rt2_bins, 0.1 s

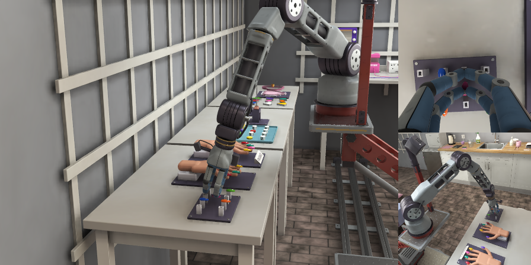R 615 510 49, 26 -1 -97, -3 -100 0, 0, tips 18 -6 145, 18 6 144, -18 9 145, -18 -9 145. Camera 324 1876 606, 23 -94 -26, -97 -23 -2

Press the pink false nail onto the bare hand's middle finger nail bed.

0 128 128 128 128 128 128 255 128 128 128 128 128 128 128 128 128 128 128 128
